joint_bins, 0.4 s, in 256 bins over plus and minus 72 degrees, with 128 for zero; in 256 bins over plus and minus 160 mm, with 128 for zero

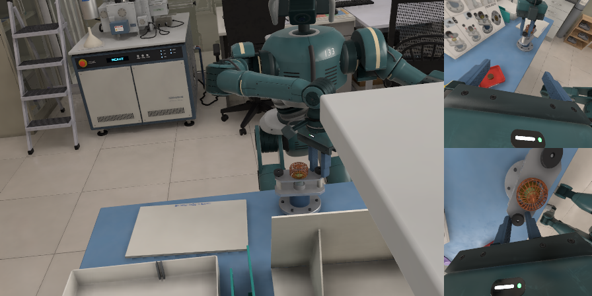R joints 106 17 -100 68 -73 91 110, 545 -78 113, -1 1 -100, -86 -50 1, 29. L joints 41 47 -5 110 -78 85 -29, 463 206 205, 32 -83 -46, -94 -34 -4, 110. Torso joints 314. Camera 1476 -317 719, -88 0 -48, 6 99 -10

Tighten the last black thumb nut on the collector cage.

124 128 135 128 122 132 38 68 128 128 128 128 128 128 128 255 128
